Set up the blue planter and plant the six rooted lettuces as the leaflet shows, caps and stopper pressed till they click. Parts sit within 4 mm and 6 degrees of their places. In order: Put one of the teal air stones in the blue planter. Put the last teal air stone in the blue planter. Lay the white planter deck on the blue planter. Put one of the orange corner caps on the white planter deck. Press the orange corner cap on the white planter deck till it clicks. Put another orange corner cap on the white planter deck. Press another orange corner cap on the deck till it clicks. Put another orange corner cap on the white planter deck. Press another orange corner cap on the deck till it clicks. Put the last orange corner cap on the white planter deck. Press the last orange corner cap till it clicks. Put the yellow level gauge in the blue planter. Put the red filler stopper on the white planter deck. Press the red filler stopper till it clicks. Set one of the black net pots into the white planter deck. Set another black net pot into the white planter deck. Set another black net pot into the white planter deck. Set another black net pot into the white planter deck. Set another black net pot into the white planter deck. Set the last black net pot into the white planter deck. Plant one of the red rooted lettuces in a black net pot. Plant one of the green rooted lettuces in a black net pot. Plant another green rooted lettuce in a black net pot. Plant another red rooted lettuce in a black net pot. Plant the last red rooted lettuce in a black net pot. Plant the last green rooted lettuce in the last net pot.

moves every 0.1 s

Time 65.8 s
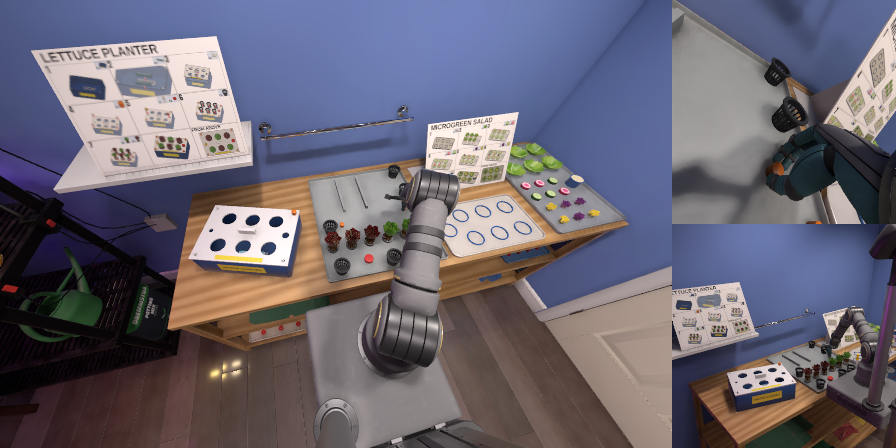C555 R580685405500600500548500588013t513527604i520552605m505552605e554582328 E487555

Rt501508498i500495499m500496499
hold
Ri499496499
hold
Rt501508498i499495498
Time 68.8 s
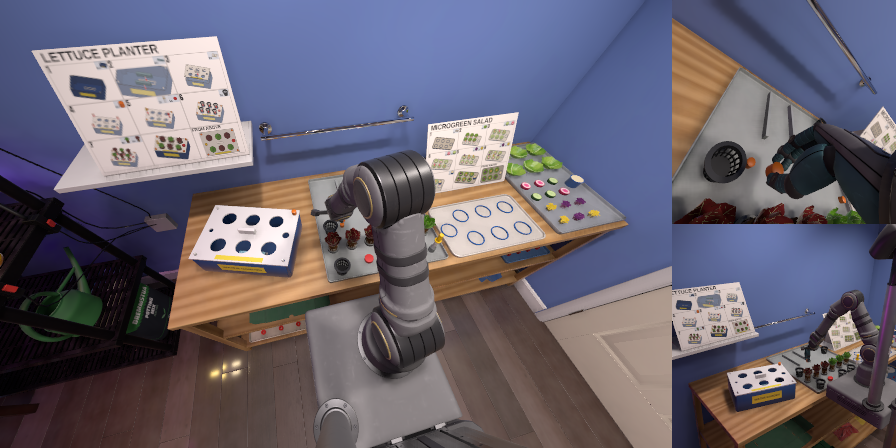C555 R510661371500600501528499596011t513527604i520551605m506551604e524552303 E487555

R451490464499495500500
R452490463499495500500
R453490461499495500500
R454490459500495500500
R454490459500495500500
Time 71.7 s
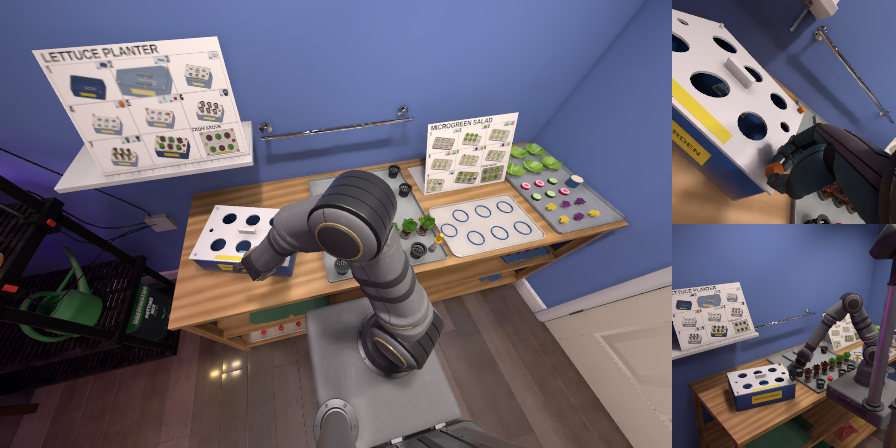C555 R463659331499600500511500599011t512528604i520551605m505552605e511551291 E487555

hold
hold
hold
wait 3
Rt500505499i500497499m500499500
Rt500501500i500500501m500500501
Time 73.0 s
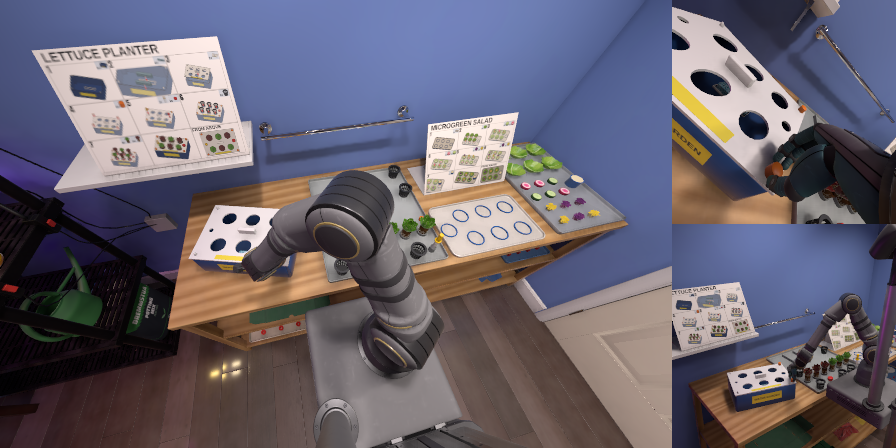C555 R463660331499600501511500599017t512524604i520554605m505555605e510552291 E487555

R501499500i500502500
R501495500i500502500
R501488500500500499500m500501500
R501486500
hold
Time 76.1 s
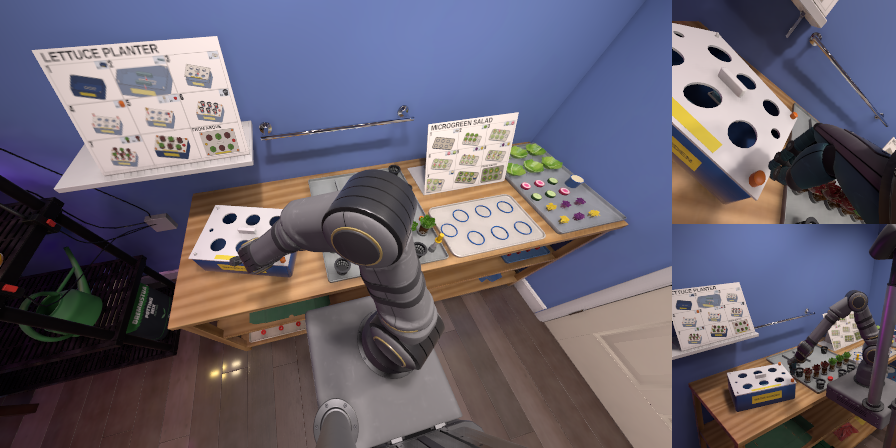C555 R464650333499600500510500599000t513535604i520541605m505540605e516548288 E487555

R525490547500495500500t500486501i501516501m501518501
R528501554500494500500t500482501i501516501m500515501
R529506556500493500500i499513500m500514500
R529508556500493500500i499508500
R530507556500494500500
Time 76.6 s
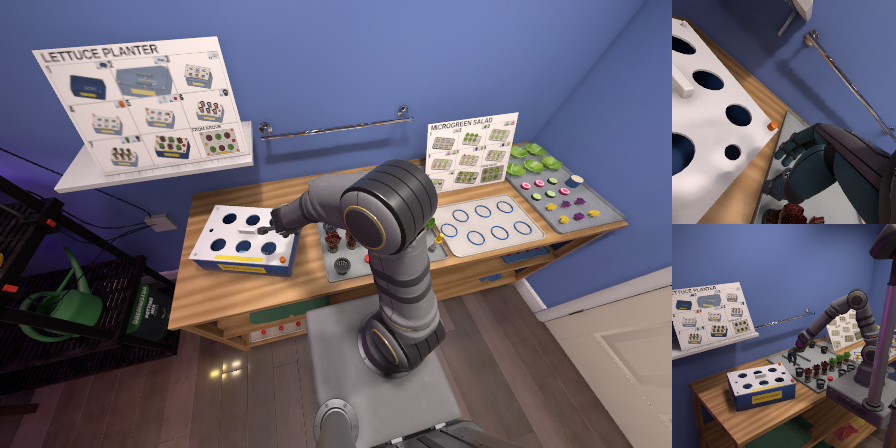C555 R476650357500600500500500600029t513518605i520559606m505560605e521548293 E487555

R530507556500494500500
R530508555501494500500
R531508554501493500500
R534508552501493501500
R538508550500493501500
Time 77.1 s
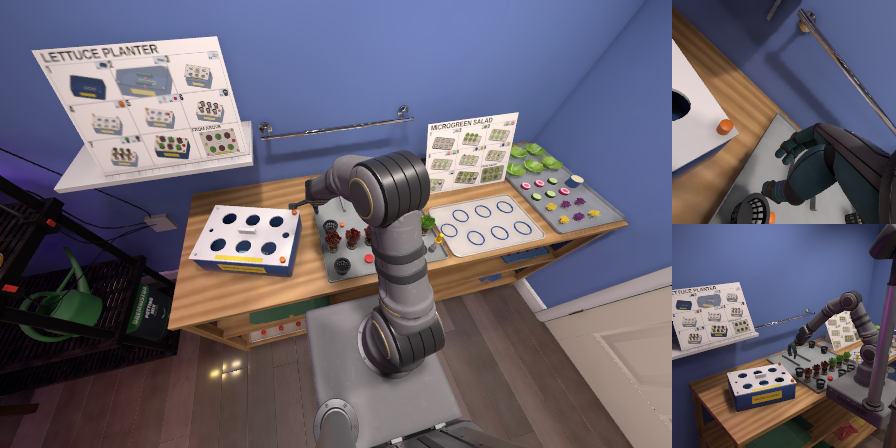C555 R490653382500600500490500599032t513517605i520561606m505562605e524554306 E487555

R542508546500493501500
R546509543500493500500
R549509537501492500500
R553510531501492500500
R557509524501492501500
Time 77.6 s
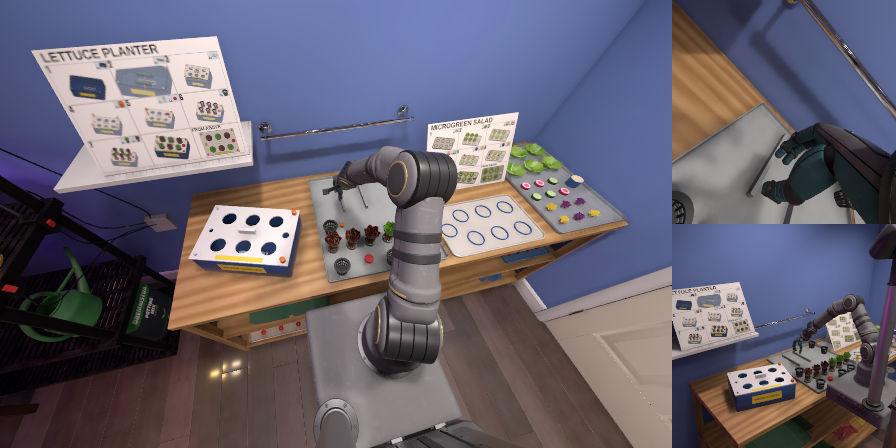C555 R511658400501600500478500598032t513517605i520561606m505562605e542563318 E487555

R560510517500492501500
R562509510500492500500e567529498
R562509504501492500500
R562508499501493500500
R562508494500493501500
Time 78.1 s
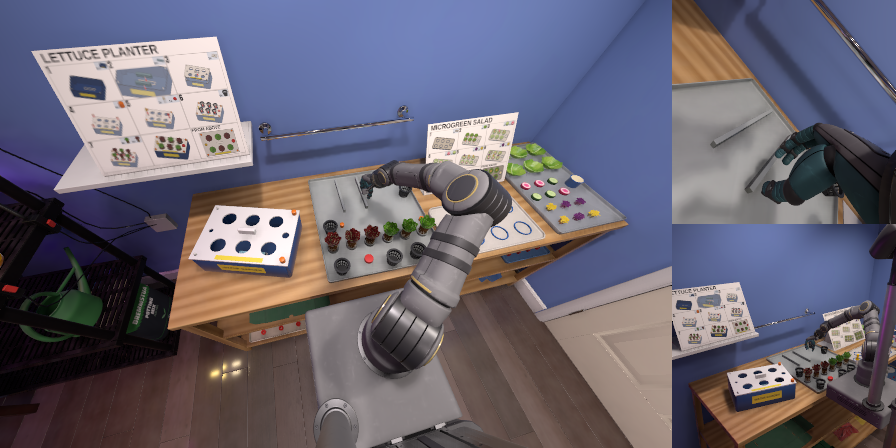C555 R539663405500600500466500594032t513517605i520561606m505562605e571576317 E487555

R561508490500493500500
R561508487500493500500
R560508486500494500500
R560508485500494500500
R560508485500494500500
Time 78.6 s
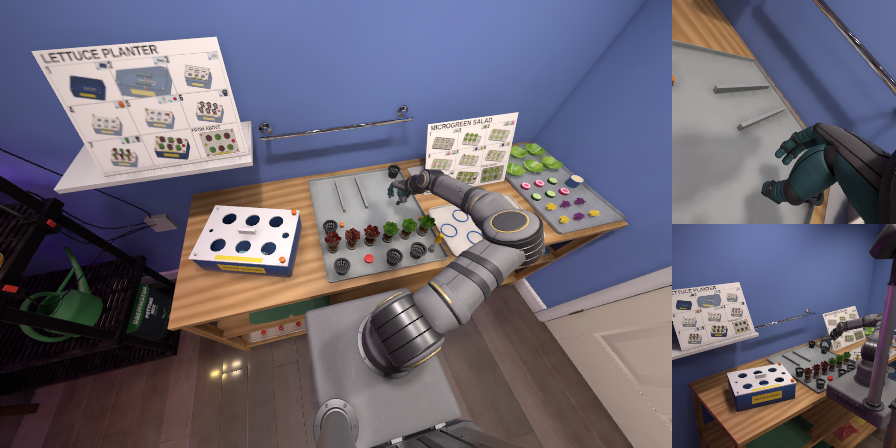C555 R567666399500600500457500590032t513517605i520561606m505562605e590589305 E487555

R560509486500493500500e521534478
R558512487500493500500e516536484
R555519487500494500500
R543525490500496500500
R525530494
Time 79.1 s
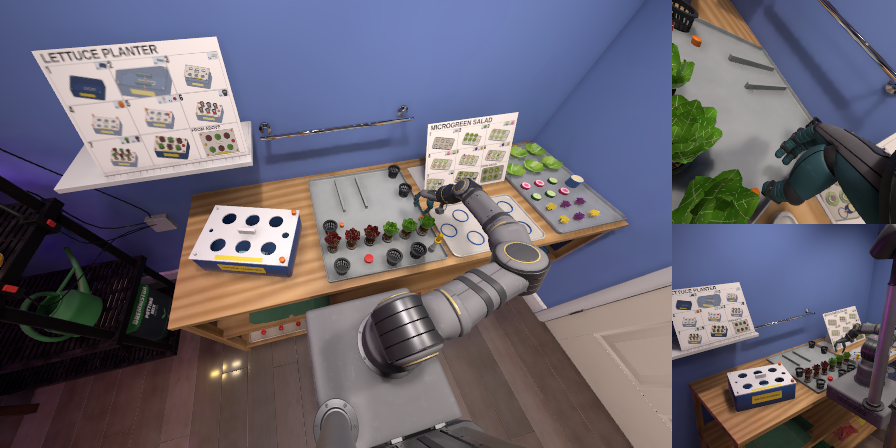C555 R593673393499600500448499586032t513517605i520561606m505562605e597604298 E487555

R510526498500499499500
R502515499
R500505500
hold
hold
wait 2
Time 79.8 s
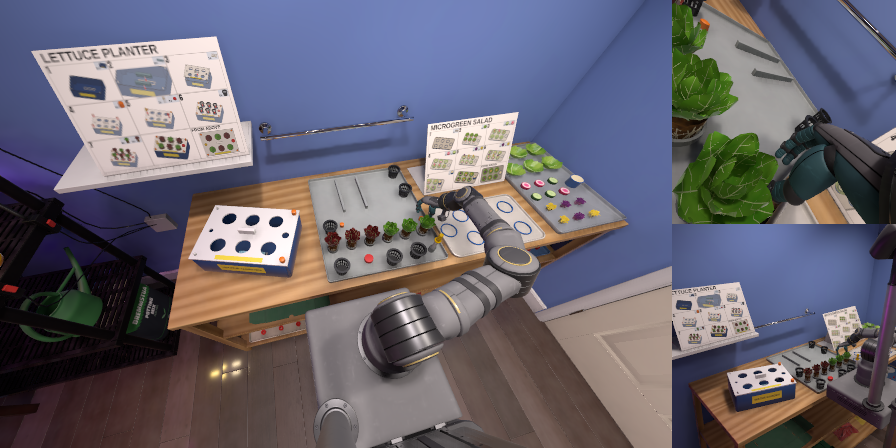C555 R595680392500600500447500585032t513517605i520561606m505562605e596609299 E487555

hold
hold
hold
R499500500
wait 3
R500484500
R501468499500502500500
R505454496500507500500
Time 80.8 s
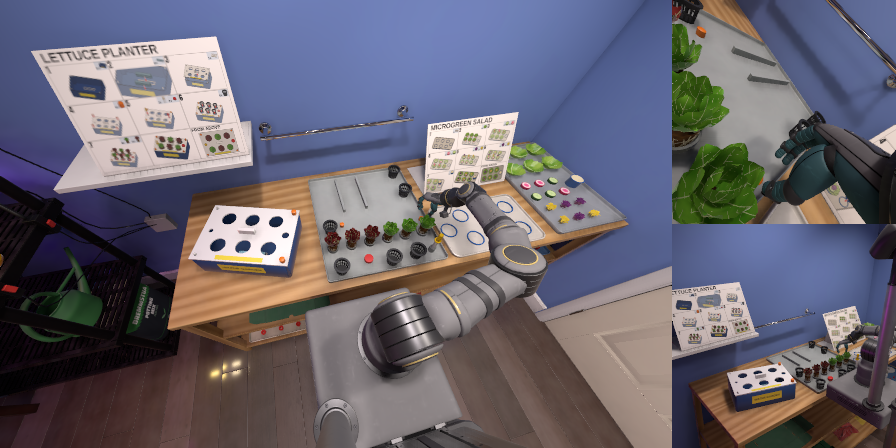C555 R596673392500600501449500586032t513517605i520561606m505562605e597605298 E487555

R509453492499512500500
R513466489499517501500e503470480
R516484487500520501500e502476480
R517500486500521500500e501481482
R517509486500521500500
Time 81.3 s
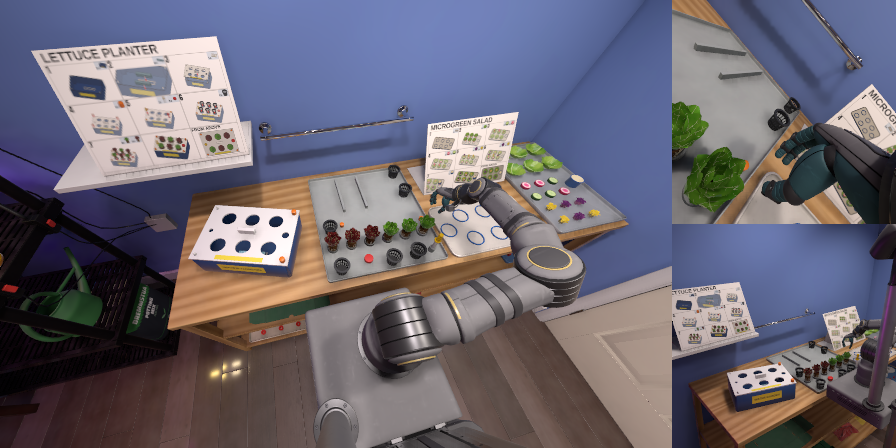C555 R602662387500600500472500596032t513517605i520561606m505562605e598592289 E487555

R515525487499520500500
R513538489500517500500
R509542492500511500500
R504537496500506500500
R501523499
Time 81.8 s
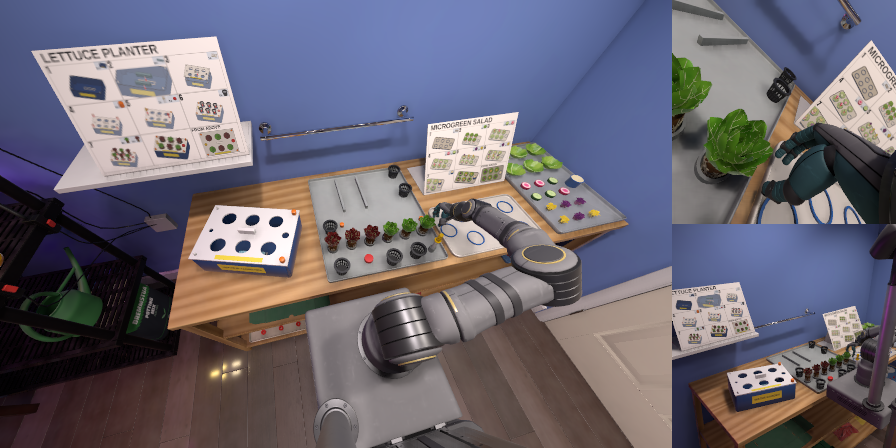C555 R607678382499600500496500600032t513517605i520561606m505562605e598592290 E487555

hold
hold
hold
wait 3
R500504499
R501509498t500503500i500497500m500497500
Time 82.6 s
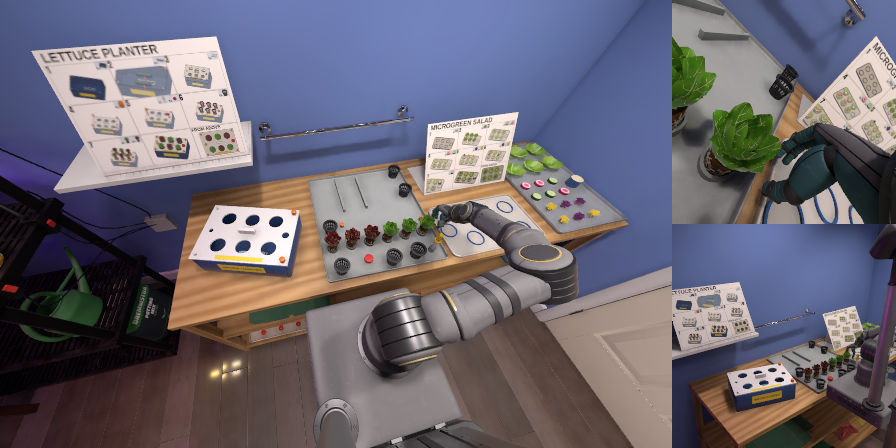C555 R607681382500600500496500600032t513517605i520561606m505562605e598593291 E487555

R501514498t500506499i500496499m500498499
R500515499t500510498i500495499m500497499
R500511500t500501500i500499500m500498500
Ri500501500m500499501
Rt500499501i500498500
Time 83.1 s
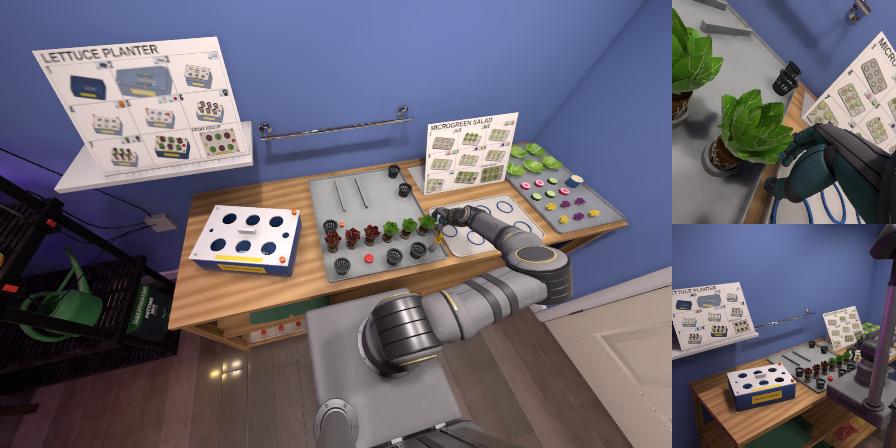C555 R607684382500600501496499600024t513522604i520558605m505558604e598595291 E487555

Rt500504500i500495500m500495502
Rm500491502
Rt500505500i500495500
Rt500504500i500495500m500496501
Rt500504500m500498501
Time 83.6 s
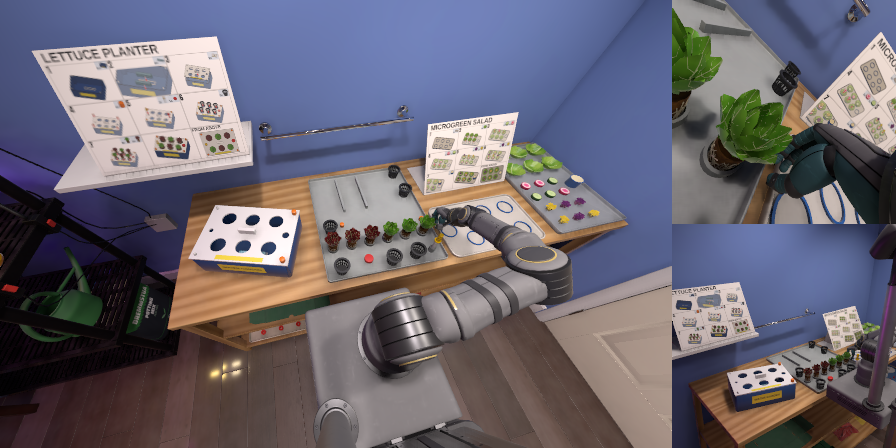C555 R608684382500600501496499600010t513527604i520550605m505550604e598595291 E487555

Rt500501500i500499500m500500501
Rt500505498i500497499m500497500
Rt501509497i499495498m500495499
Rt501509497
R499504499
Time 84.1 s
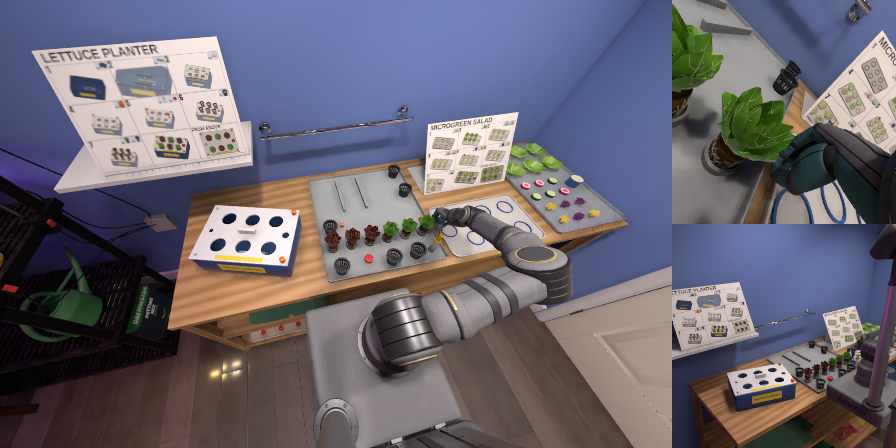C555 R608684382500600500496500600000t514536602i519545604m505544602e598596291 E487555

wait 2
Rt500501500i501500500m500501501
Rt499494501i501505501m500507502
Rt499487502i501511501m500513503
Rt499485502i500512501m500514503
Rm500516505
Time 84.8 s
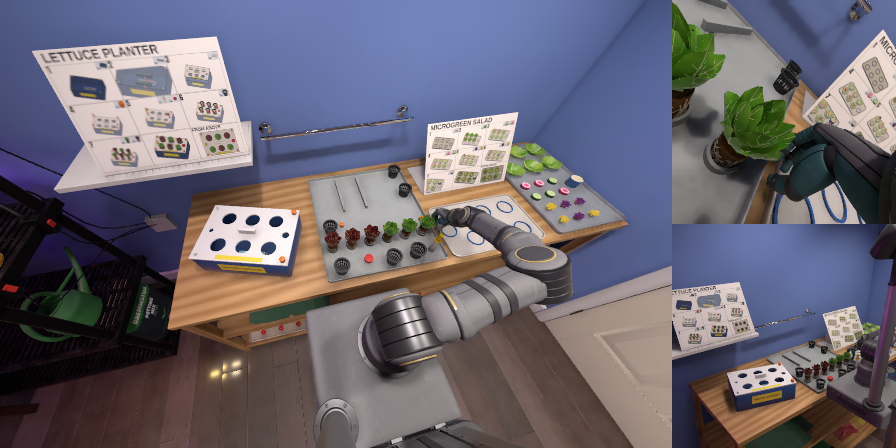C555 R608685382500600500496500600016t513524604i520556605m505550602e598595292 E487555

Rm500515505
Rm501515504
Rm501515504
R499500501t500496500i500503500m501518504
R499495501m501517504
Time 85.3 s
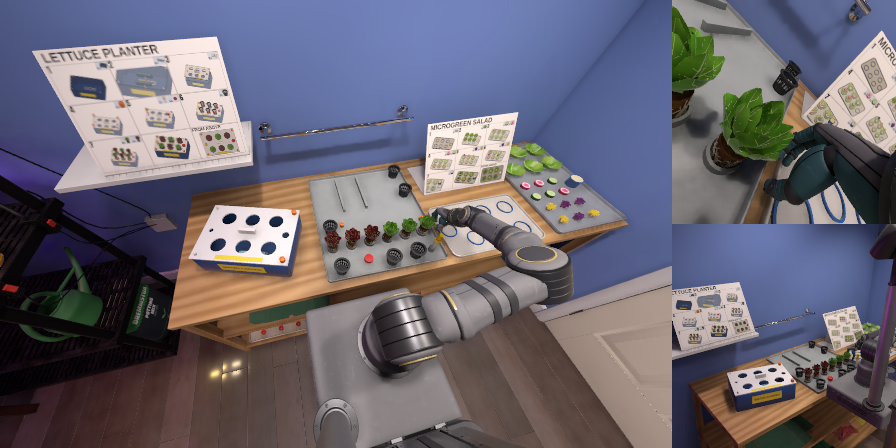C555 R607684382500600500496500600029t513519604i520560605m505561604e598595291 E487555

R499490501m501516503
R499487501m500509502
R500488500m500495500
Rm499490499
Rm499490498
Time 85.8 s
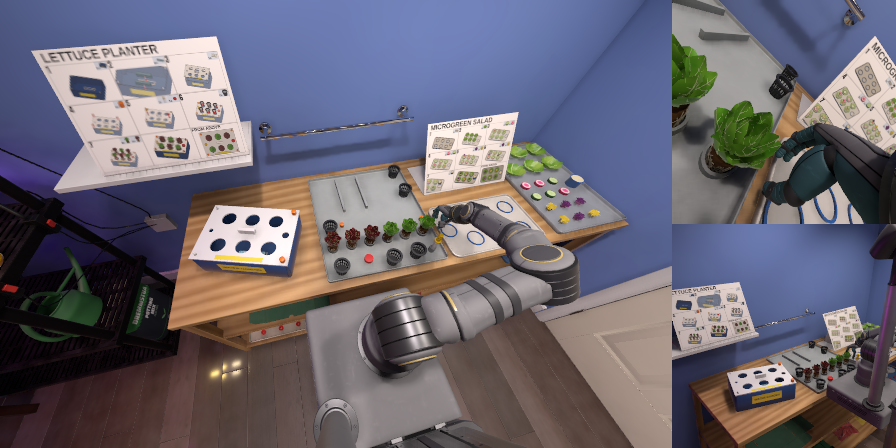C555 R607680382500600500496500600034t512517604i520561605m506566606e598592290 E487555

hold
Rm500497499
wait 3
Rt500499501i500502501
Rt500493502i499509502m499492497
Rt500484501i496517501m499479482
Rt500477499i496520499m500478469
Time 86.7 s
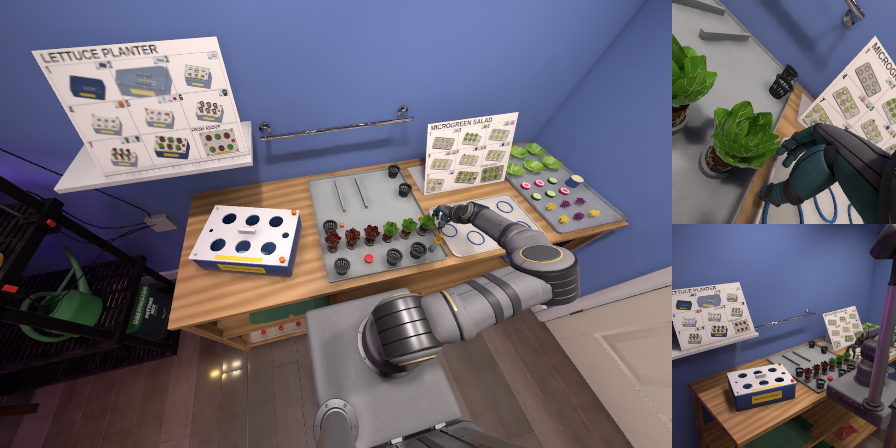C555 R607680382500600500496500600038t512510606i519570607m505552600e598592290 E487555

Rt500479497i495519497m500484465
Ri496512497m501495476
Rm501498490
Rm500499495
hold
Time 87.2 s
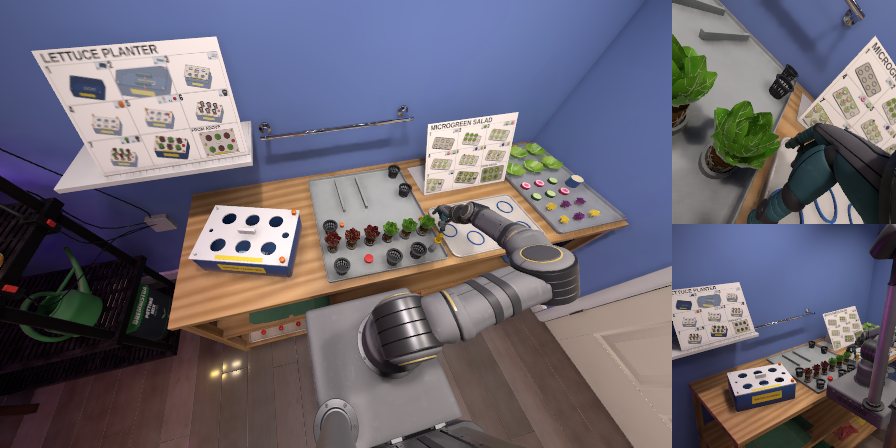C555 R607680382500600500496500600059t512490603i513587605m505536565e598592290 E487555

Rt501501501i500499500m500500498
R499499500500499502500t501512502i500494501
R500497500499497505500t500517501i499489500
R501496499498494509500i500491500
R501495498498492513500t500510500
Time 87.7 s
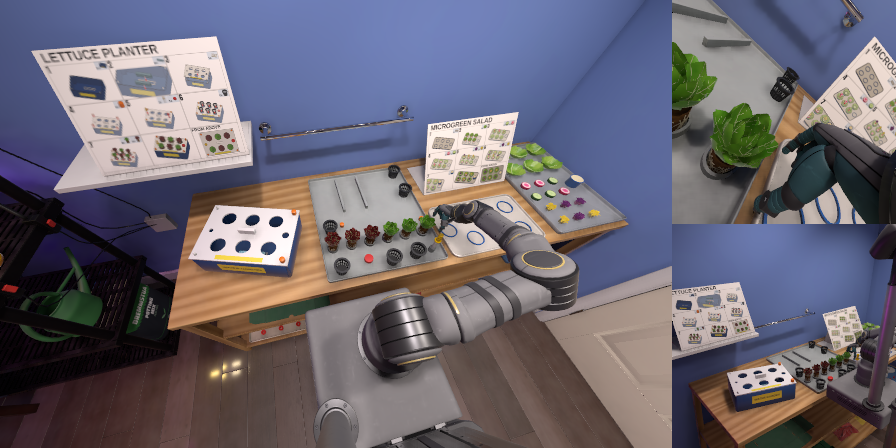C555 R607679381494600498492501600039t513504605i513575606m505536563e599597288 E487555

R501495497498491515500t500505500i500493499
R501494496498491515500t500505500i500501499
R501499497499492513500t500508500i500497500m500500499
R500507498499494510500t500502500i500498500m500500499
R499511499499496506500
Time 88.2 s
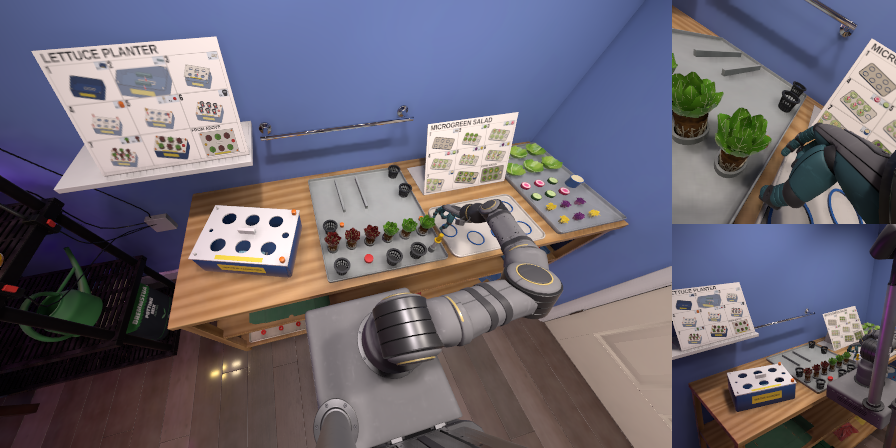C555 R607678380474596494479500598028t513513605i513570606m505536562e600609289 E487555

Rt500504500i500493500m500500499
Rt500499500i499500500m500500501
R500500500t500504500i500496500m500500501
Rt500498500i500501500
hold
Ri500501500
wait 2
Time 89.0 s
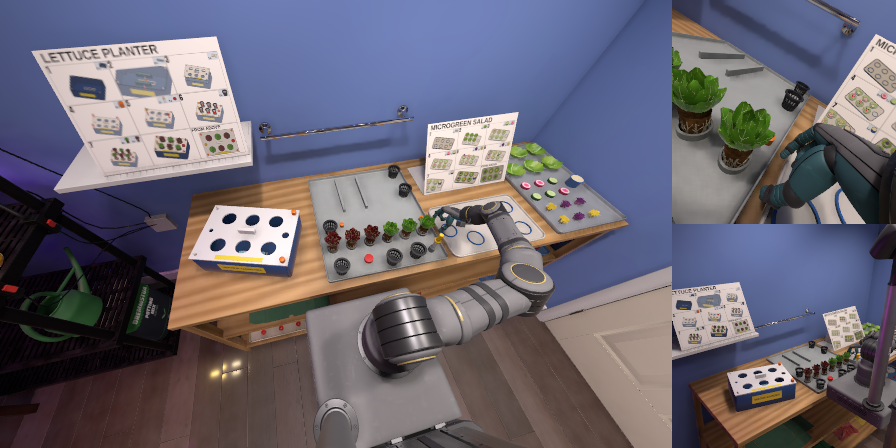C555 R607680380472596493477500597027t513512605i513567606m505536562e600611290 E487555

R500504500t500504500i500496500
R501509499t500505500i500495500e499509498
R501514499501500501500t500505500i500495500
R500515500t500505500i500495500
R499510501500500500500t500501500i500497500
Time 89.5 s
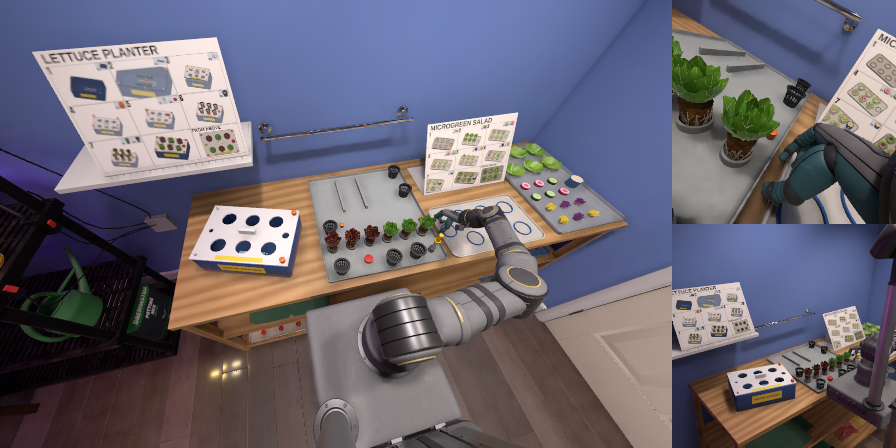C555 R607685379471595494477499597019t513517605i513561606m505536562e599615290 E487555

Rt500506499i500493499m500500499
R500501500t500501500i500498500m500501500
Rt500505499i500495499m500500499
Rt500501500i500499500m500500501
Rt500506500i500495500
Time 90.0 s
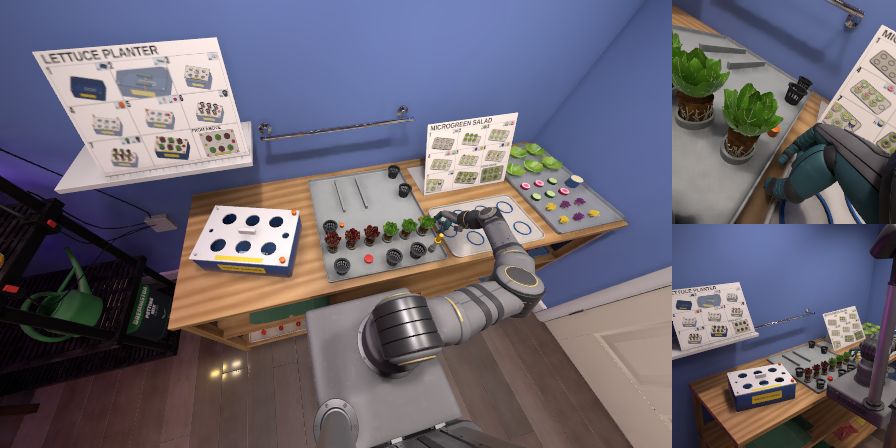C555 R607686379471596493477500597012t513522604i513556605m505536562e599616290 E487555

Rt500508500
Rt500504500i500496500
Rt500503500i501495500
Rt499500500i500499500
Rt500504499i501496499m500500499
Rt500501500i500498500
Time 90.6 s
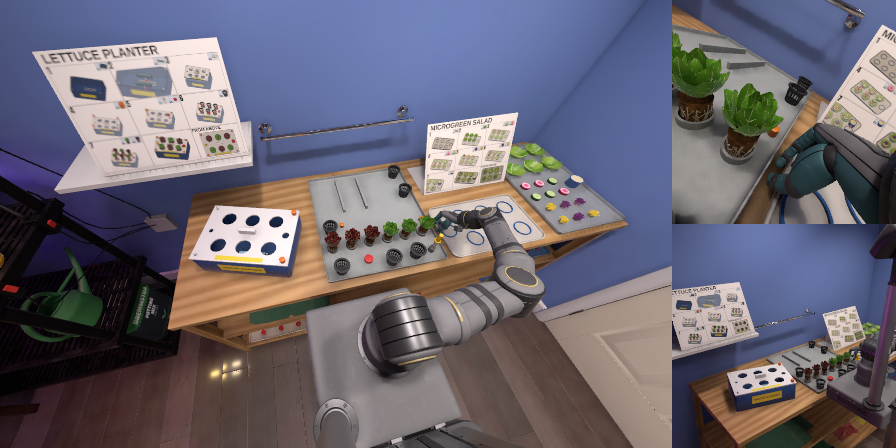C555 R607686379471596493477500597003t513528604i513550605m505537563e599616290 E487555

Ri500499500
Rt500503499i500496499m500500499
Rt500501500i499500500m500500501
Rt500501500i500499500m500500501
Rt501504499i501496499m500500499
Rt501509498i502491497m500500497
Rt500499500i500501500m499500500
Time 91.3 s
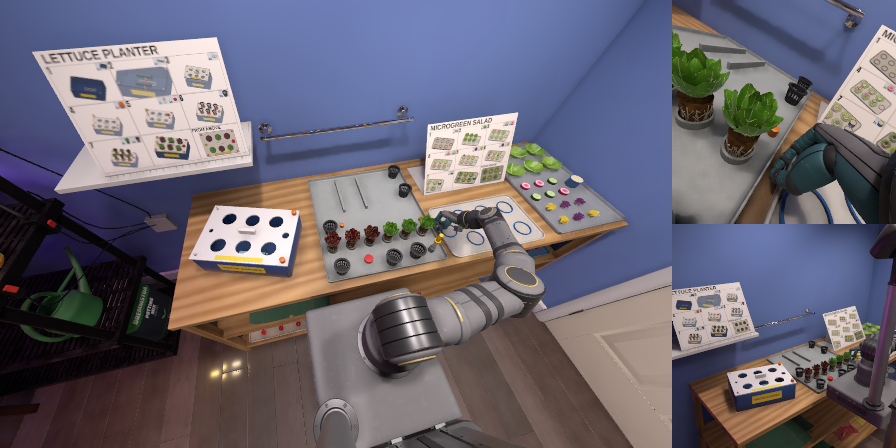C555 R607686379471596493477500597000t514534603i515543604m505537560e599616290 E487555

Rt500501500i500499500m500500501
Rt499496501i499505501m500500502
Rt499494501i498507501
Rt499488501i498513501
Ri499511501
Rt500493500
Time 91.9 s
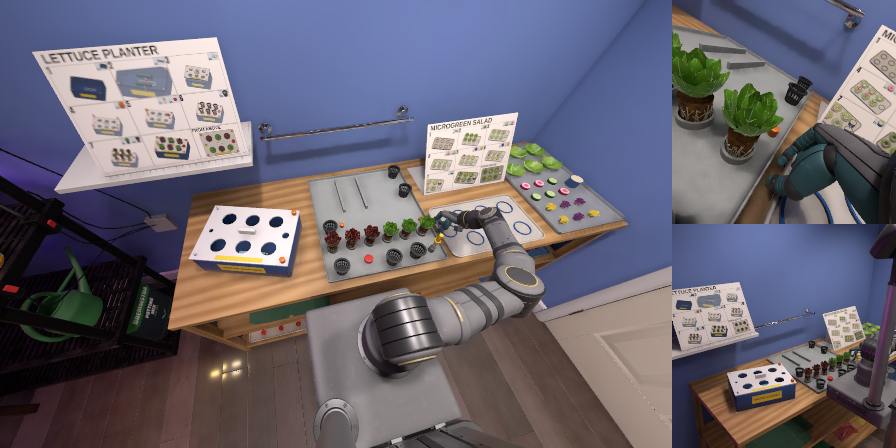C555 R607686379471596493477500597010t512523604i513555605m505537562e599616290 E487555

Ri500503500
hold
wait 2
R499498501t500497500i500503500
R499494501
R500488500i500503500
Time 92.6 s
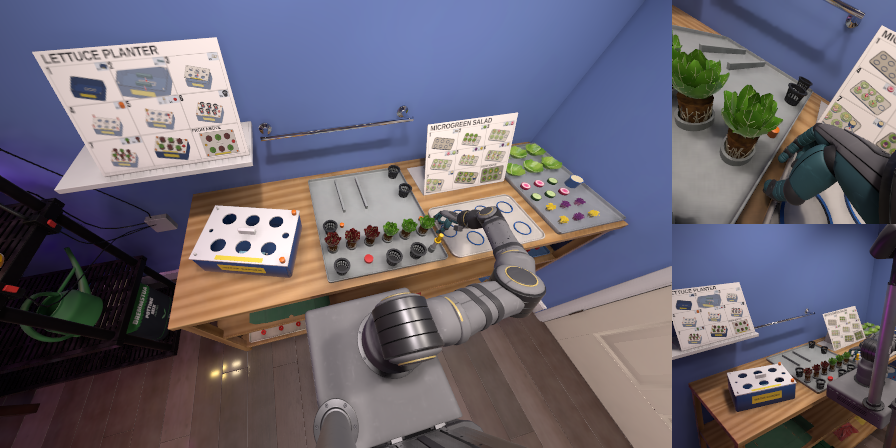C555 R607685379471596493477500597017t512519604i513560605m505537562e599615290 E487555

R500485500
R500486500
R499491501
hold
hold
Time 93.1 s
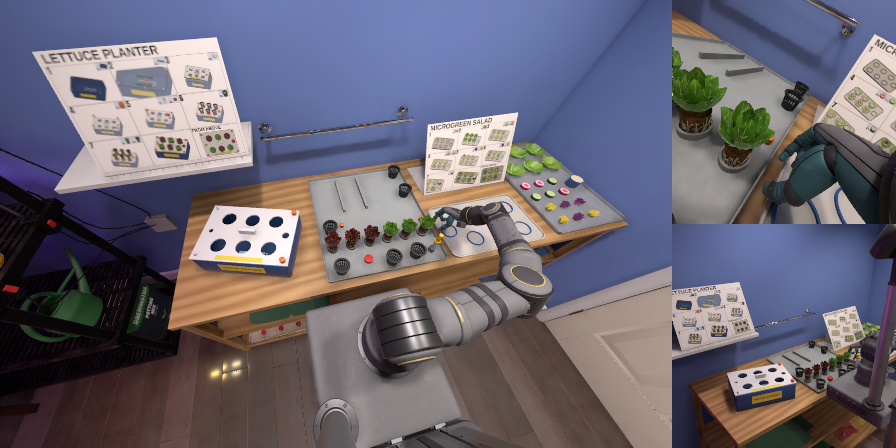C555 R607680379471596493477500597019t512518604i513562605m505537562e600612289 E487555

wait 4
Rt500499500i500501500
Rt500493501i501508501m500501508
Rt500483501i501517501m499508526
Rt501477500i505521500m499531540
Rt501479498i505517498m500550533
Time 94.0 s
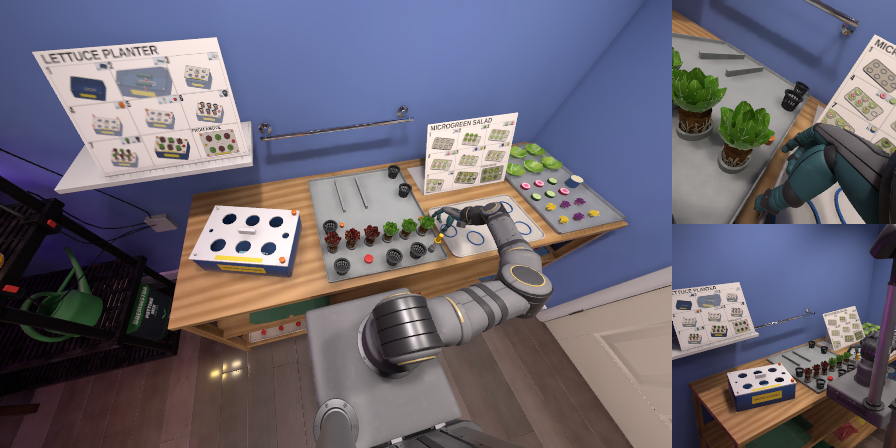C555 R607680379471596493477500597054t512499605i516581606m504552597e600612290 E487555

Rt501486498i506512498m500539518
Rt500493498m501524502
Rm501511499
hold
Rt500504501i500497501m501499500
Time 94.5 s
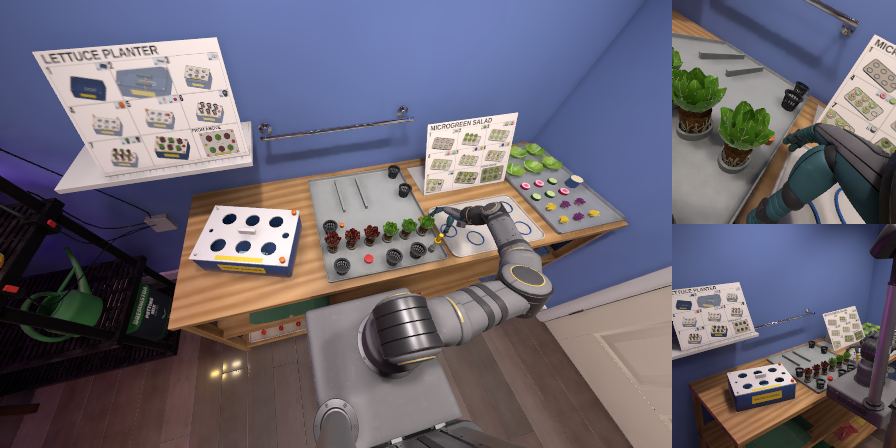C555 R607680379471596493477500597081t513490603i520589604m505588605e600612290 E487555

R498495502501498499500t500511501i500490501m500490500
R496488504502495498500t500516501i500486501m500488500
R492487508503491495500t500514500i500488500m500488500
R488492511503487493500t500512500i500489500m500488500
R485497514504484492500t500513500i500489500m500488500
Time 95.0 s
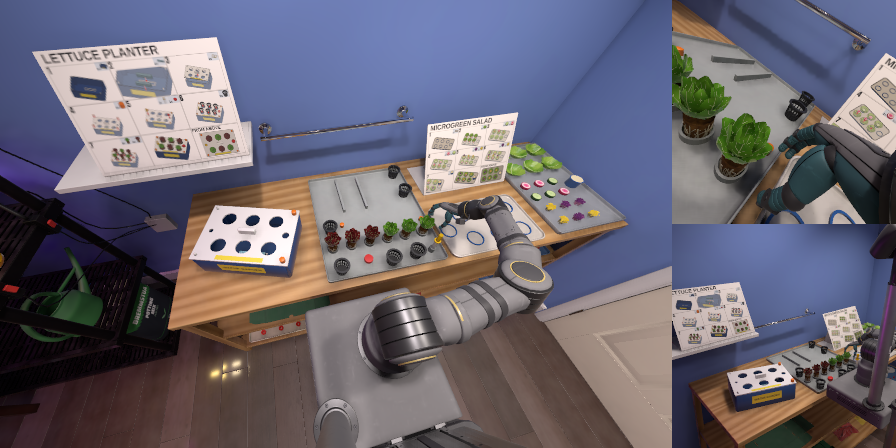C555 R604677382479597494465498594050t513508604i520571606m505571605e599610291 E487555

R485499515504483492500t500507500i500489500m500489500
R485499514505483491500t500505500i500496500m500495500
R485499514505483491500t500503500i500496500m500496500
R485499514505483491500m500499500
R486500514504484492500t500499500i500499500
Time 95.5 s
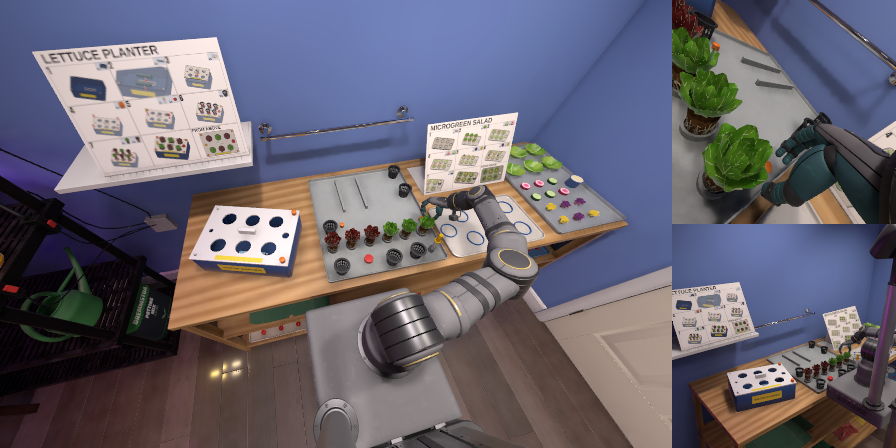C555 R598677389494600497441498580034t513516604i520562606m505563605e597611298 E487555

R488505511503487493500t500501500i500499500m500499500
R491511508503491495500t500505499i500497499m500497499
R494511504502494497500t500501500i500499500m500500501
R497507502m500500501
Rt500499500m500501500
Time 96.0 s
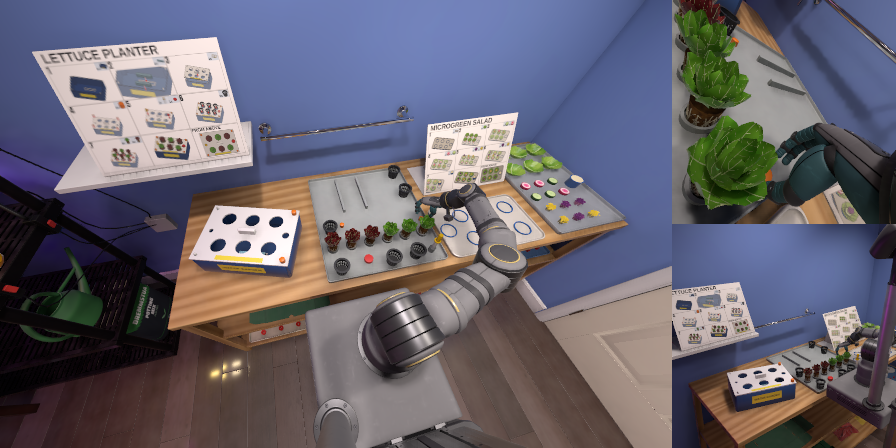C555 R595680392500600500431500573032t513517604i520561605m505562606e594613302 E487555

hold
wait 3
R500504500
R500509500499501500500t500502501i500497500m500498501
R500514500t500502500i500498500m500499500
R500514500t500507499i499496499m500497499
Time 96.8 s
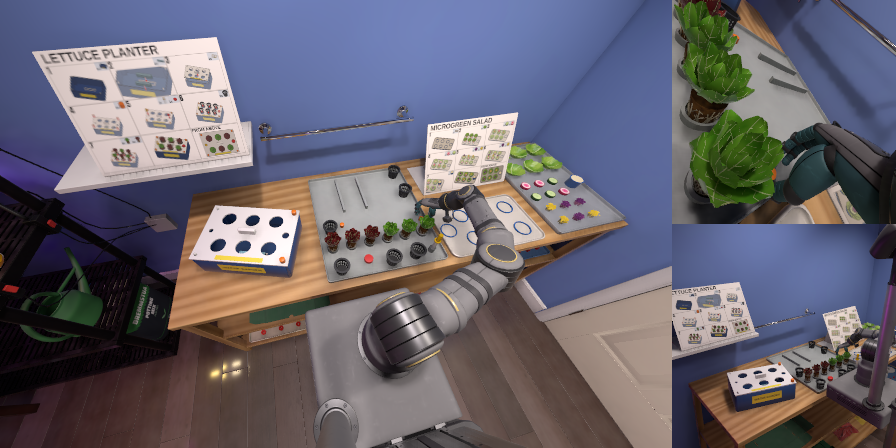C555 R595683392500600499432500573029t513518605i520560606m505561605e594614303 E487555

R500510500t500501500i500499500m500499500
Rt500504500i500497500m500498500
Rt500499500i500501500
Rt500503500i500499500
Rt500501500i500498500m500498500
Rt500503500i500496500m500493500
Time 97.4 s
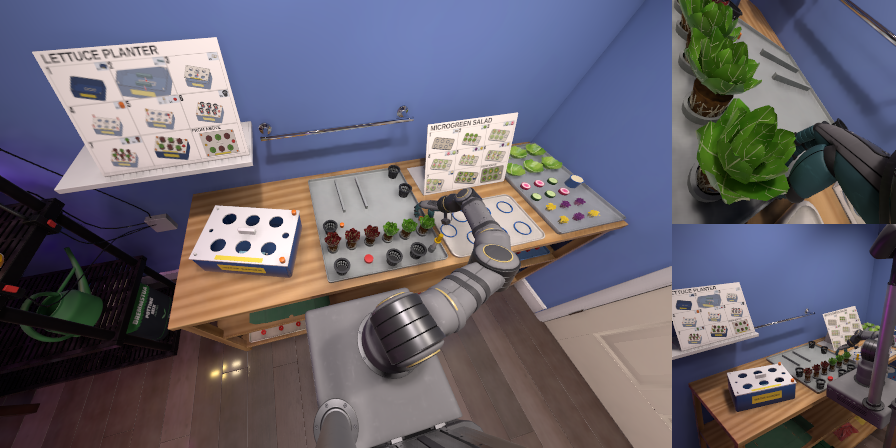C555 R595686392500600499432500573022t513523604i520557605m505558605e593615304 E487555

Rt500503500i500495500m500493500
Rt500503500i500495500m500495500
Rt500503500i500495500m500495500
Rt500503500i500496500
Rt500502499i500499499m500499499
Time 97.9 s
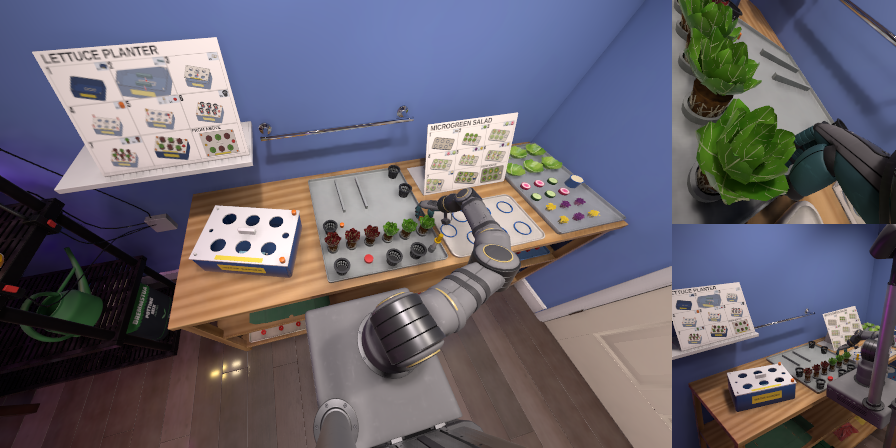C555 R595686392500600499432500573013t513525605i520551606m505550606e593615304 E487555

Rt500507498i499498499m500498499
Rt501511497i499497499m500497498
Rt501510497
Ri499494498m500495498
hold
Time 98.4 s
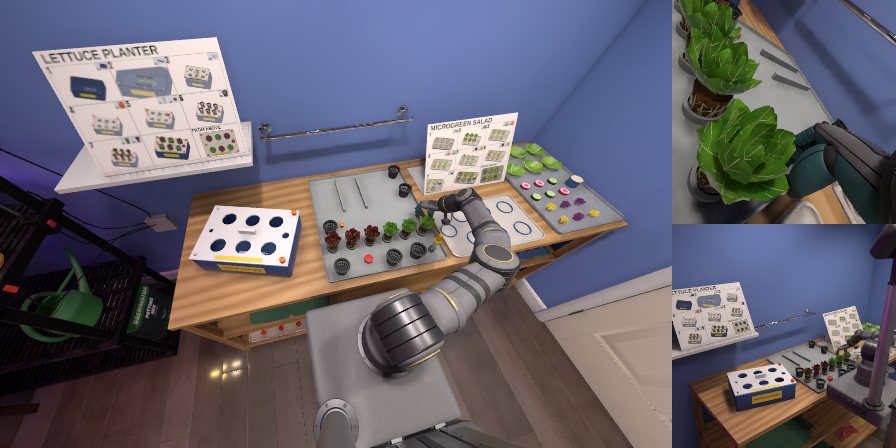C555 R595686392500600499432500573011t513527604i520552606m506551605e593615304 E487555

Rm499494498
hold
hold
R500489500e502496496
R500477500e504490494
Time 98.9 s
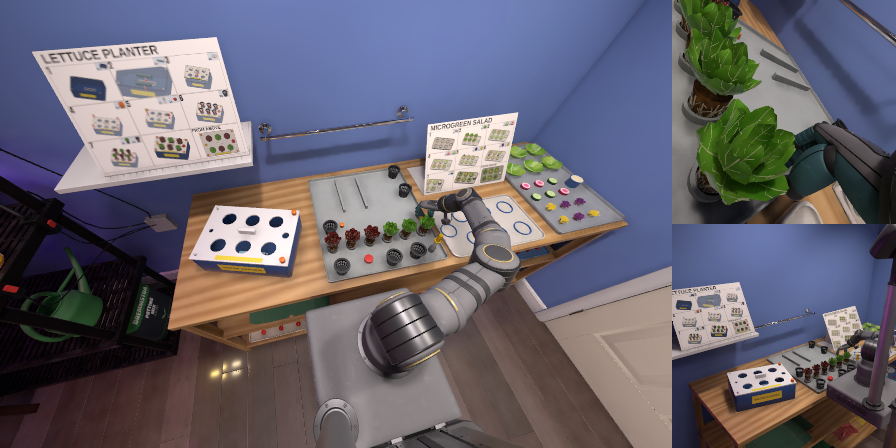C555 R595685392500600499432500573011t513527604i520551605m505550605e593615303 E487555

R500464500e506484494
R499457500
R499453500
R500453500
R499462500500500500500
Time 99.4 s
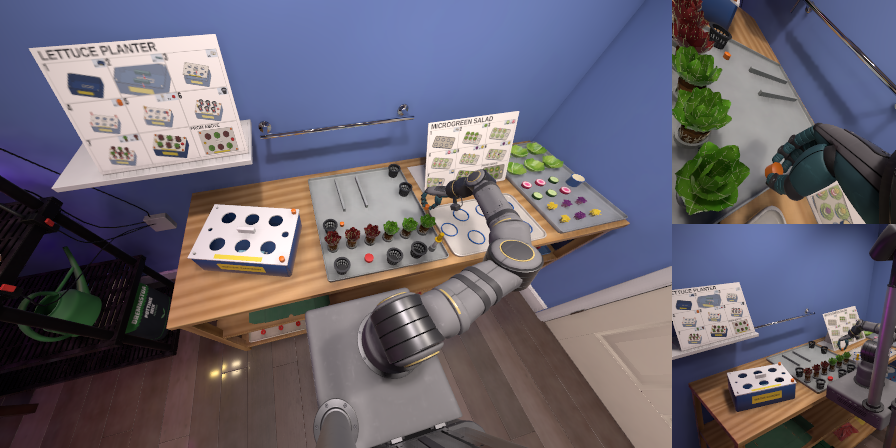C555 R595664392500600500432500573011t513527604i520551605m505550605e595604300 E487555

R499472501t500510497m500496498
R500484500
R500493500
hold
hold
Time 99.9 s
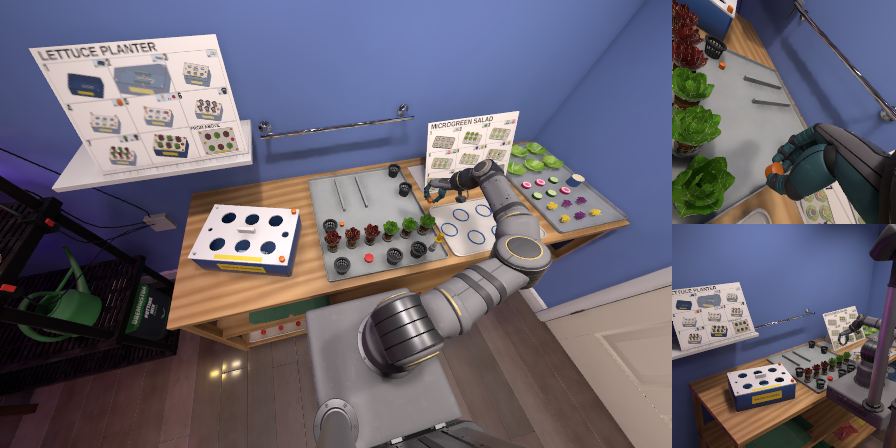C555 R595656392500600500432500573011t513527604i520551605m505550605e595600300 E487555

hold
B500503500
B498512500
B496525499
B495538499
B494548499
